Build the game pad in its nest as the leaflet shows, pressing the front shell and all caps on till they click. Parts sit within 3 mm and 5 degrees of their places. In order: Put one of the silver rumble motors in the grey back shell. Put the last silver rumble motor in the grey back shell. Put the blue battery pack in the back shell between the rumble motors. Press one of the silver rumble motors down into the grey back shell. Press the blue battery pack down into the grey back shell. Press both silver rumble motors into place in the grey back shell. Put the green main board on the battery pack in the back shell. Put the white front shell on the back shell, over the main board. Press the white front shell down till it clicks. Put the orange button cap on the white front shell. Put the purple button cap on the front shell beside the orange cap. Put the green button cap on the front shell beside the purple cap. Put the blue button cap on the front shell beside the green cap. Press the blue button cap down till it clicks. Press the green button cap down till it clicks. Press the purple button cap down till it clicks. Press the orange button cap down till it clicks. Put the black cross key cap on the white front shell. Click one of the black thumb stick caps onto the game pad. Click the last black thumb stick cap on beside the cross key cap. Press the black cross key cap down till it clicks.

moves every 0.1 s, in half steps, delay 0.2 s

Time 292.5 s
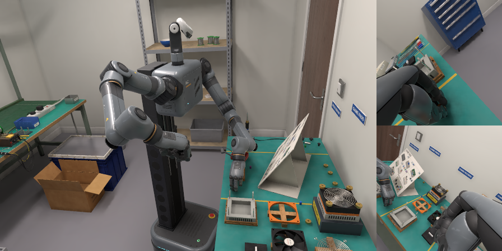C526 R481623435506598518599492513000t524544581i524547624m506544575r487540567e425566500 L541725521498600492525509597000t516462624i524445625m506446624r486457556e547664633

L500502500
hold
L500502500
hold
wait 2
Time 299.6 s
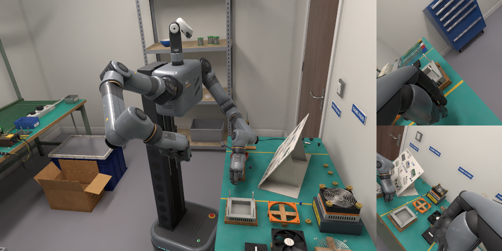C526 R481623435506598518599492513000t524544581i524547624m506544575r487540567e425566500 L542713524498600492524508597001t517461623i524445624m506443624r487458557e550663637

L539460579501494502500t501492498m500504498r500500499
L542472589501494502500t501491497m500505497
L538492582500494500500t501490497i500505499
L533510568500496500500
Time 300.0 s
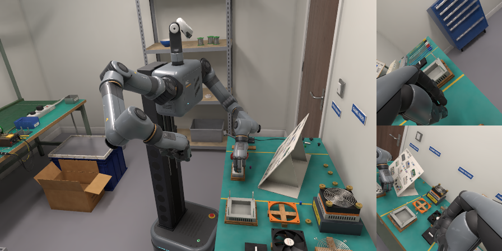C526 R481623435506598518599492513000t524544581i524547624m506544575r487540567e425566500 L549705539498600491520509598001t517461623i524445624m506443624r486458557e554662653

L523518547t501490497i500505498
L514520526t501493498i500504498m500503499
L507514512
Li500503499
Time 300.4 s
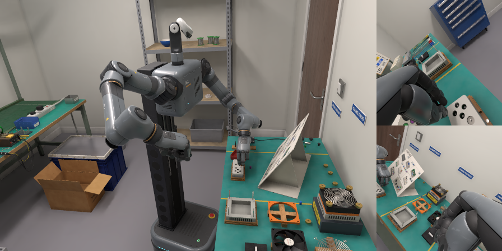C526 R481623435506598518599492513000t524544581i524547624m506544575r487540567e425566500 L555707550498600491519509598000t517461624i524445624m506443624r486458557e552661664

L500500500500498500500
hold
hold
L491502500495500496500
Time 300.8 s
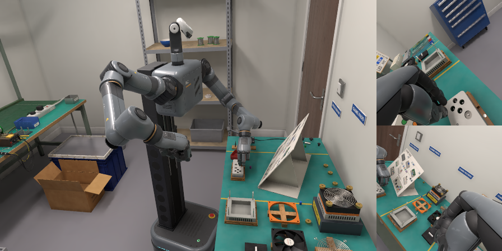C526 R481623435506598518599492513000t524544581i524547624m506544575r487540567e425566500 L555708551498600491518509598001t517461624i524445625m506443624r486458557e552661664

L482504501489500492500
L473506501485500490500
L471506502483500486500e479506528
L471508502483500486500
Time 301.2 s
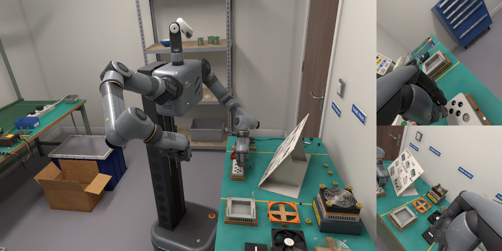C526 R481623435506598518599492513000t524544581i524547624m506544575r487540567e425566500 L552709550503599485518514597001t517461624i524445625m506443624r486458557e549663667

L473510501483500489500
L482512501485500490500
L489516501488500491500
L494516501490500494500
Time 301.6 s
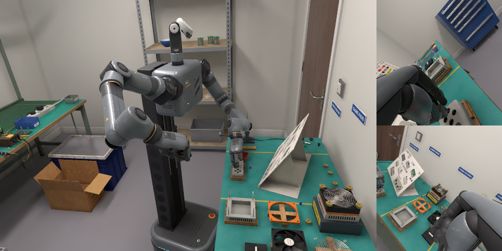C526 R481623435506598518599492513000t524544581i523547624m506544575r487540567e425566500 L547711550512596473520524595001t517461624i524445625m506443624r486458557e544664672

L497514504493500495500
hold
hold
L500500500
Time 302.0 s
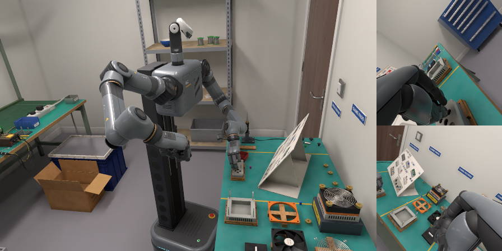C526 R481623435506598518599492513000t524544581i524547624m506544575r487540567e425566500 L546714551516593468521528594001t517461624i524445625m506443624r486458557e542664674

hold
L500502500
L500506500
L498508501
L498508501
L499508498
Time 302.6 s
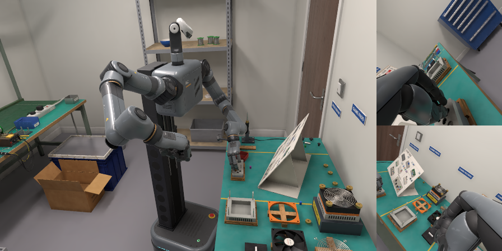C526 R481623435506598518599492513000t524544581i524547624m506544575r487540567e425566500 L546715551516594468521528594001t517461624i524445625m506443624r486458557e542664674

hold
L500504500i500504498m500504498
Lt501491497i500505498m500505498
Lt501490497
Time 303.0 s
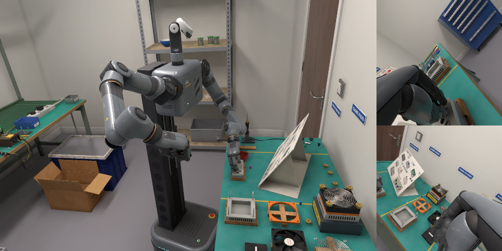C526 R481623435506598518599492513000t524544581i524547624m506544575r487540567e425566500 L546715551516593468521528594001t517461623i524445625m506443624r486458557e542665674

hold
L499502503
hold
L497500504
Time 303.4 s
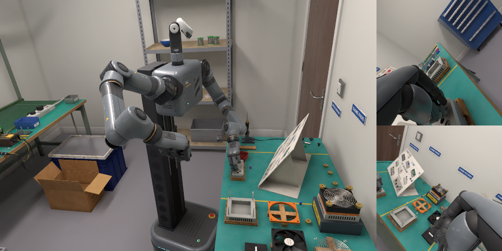C526 R481623435506598518599492513000t524544581i524547624m506544575r487540567e425566500 L546715551516594468521528594000t516461623i524445624m506443624r486458557e542665674

hold
L499502503t501493498r500499500
Lt501494498i500504499m500504498
hold
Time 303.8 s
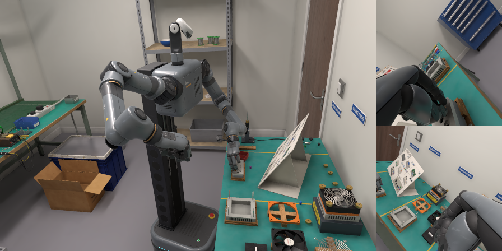C526 R481623435506598518599492513000t524544581i524547624m506544575r487540567e425566500 L546715551516594468521528594000t516461623i524445624m506443624r486457556e541665675

Lt501493498m500505498
Lt501492497i500506498m500506497
L499502503t501491497
L499502503503500501500
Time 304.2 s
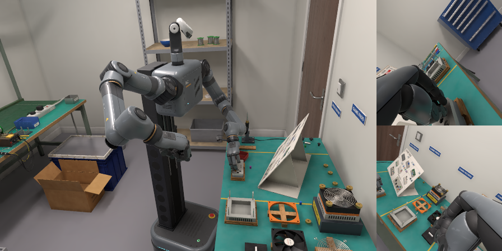C526 R481623435506598518599492513000t524544581i523547624m506544575r487540567e425566500 L546715551516594468521528594000t516460623i524445625m506443624r486457557e541665675

L501502497512500509500
L503500494523500517500e523500467
L507502492528500521500
L507502492527500520500t502493498i500505499
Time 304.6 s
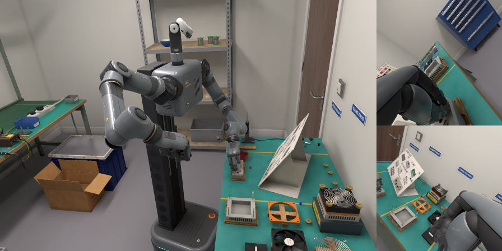C526 R481623435506598518599492513000t524544581i524547624m506544575r487540567e425566500 L546715551510597476520522596000t516460623i524445625m506443624r486457557e543665672

L506502494519500514500t501494498i500504499m500505498
L503502496512500509500t501493498i500505498
L502502499i500504498m500504498
Lm500505498
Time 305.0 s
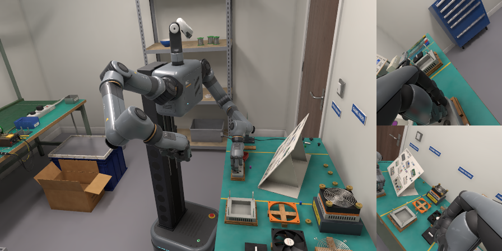C526 R481623435506598518599492513000t524544581i524547624m506544575r487540567e425566500 L546716550498600491518509598000t517461623i524445625m506443624r486457557e547664665

Lt501491497i500505498
hold
Lt501493498i500504499m500504498
L501502497t500498499i500501499m500501499
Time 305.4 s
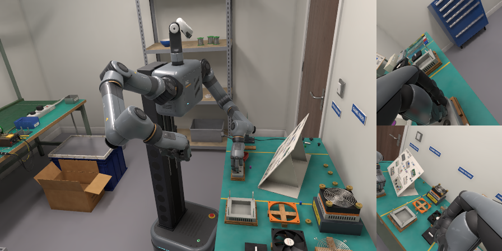C526 R481623435506598518599492513000t524544581i524547624m506544575r487540567e425566500 L546716550498600492518509598000t517461623i524445624m506443624r486457557e548664664

Lt500501500i500499500m500499500
Lt500501500i500499500
Lt500502500i500498500m500498500
Lt500503500i500497500m500497500
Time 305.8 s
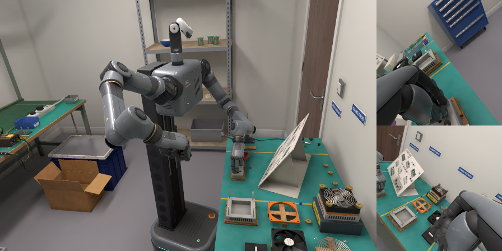C526 R481623435506598518599492513000t524544581i524547624m506544575r487540567e425566500 L546716550498600492518509598003t517462623i524444625m506442624r486457557e548664664

L500500500t500505500i500496500m500496500
L500488500t499505500i500496500m500496500
L500472500t499505500i500498500m500499500
L504458500i500499500m500501500r500501503
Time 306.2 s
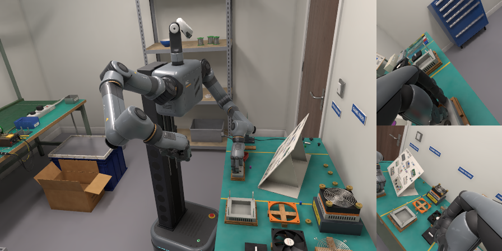C526 R481623435506598518599492513000t524544581i524547624m506544575r487540567e425566500 L546715550498600492518509598010t517466623i525440625m506438624r486457557e548664664

L509456500t500501500r500501505
L511462499r500501505
L511474499r500501505
L506486499r500501505
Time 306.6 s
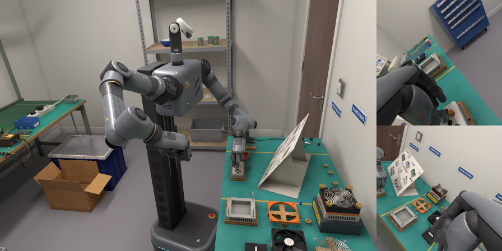C526 R481623435506598518599492513000t524544581i524547624m506544575r487540567e425566500 L548706550498600491518509598013t516468623i525439625m506439624r487458561e550663664

L503496501r500501504
Lr500501503
hold
hold
Rt500501507i501508503m500500504
